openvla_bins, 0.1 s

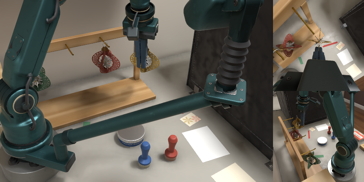R 14 -77 803, 3 69 72, 95 19 -23, 1. Camera 578, 2 -80 -60

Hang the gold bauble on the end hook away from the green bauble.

128 128 128 128 128 128 1
